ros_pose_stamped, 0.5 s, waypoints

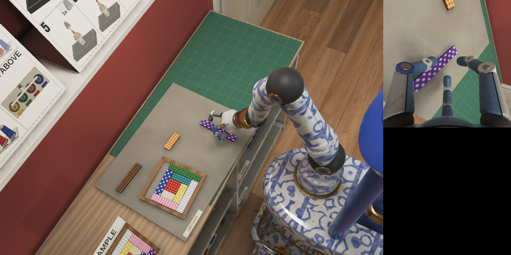R 479 -52 68, 64 -4 -76, 33 -89 32, 46, tips 0 -31 146, 26 15 146, -27 16 146. Base. Camera 60 632 1447, 31 -39 -86, -87 -49 -9
pose: {position: {x: 0.4786, y: -0.0518, z: 0.0677}, orientation: {x: 0.914, y: 0.216, z: 0.329, w: 0.100}}
gripper: {position: 0.0459}
thumb: {thumb_x: 0.0000, thumb_y: -0.0312, thumb_z: 0.1463}
index: {index_x: 0.0264, index_y: 0.0153, index_z: 0.1464}
middle: {middle_x: -0.0268, middle_y: 0.0160, middle_z: 0.1463}
base: {forward: 0.0000, left: 0.0000, turn_left: 0.000}

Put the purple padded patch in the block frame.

pose: {position: {x: 0.4690, y: -0.0588, z: 0.0600}, orientation: {x: 0.918, y: 0.213, z: 0.320, w: 0.099}}
gripper: {position: 0.0458}
index: {index_x: 0.0261, index_y: 0.0152, index_z: 0.1457}
middle: {middle_x: -0.0269, middle_y: 0.0160, middle_z: 0.1462}
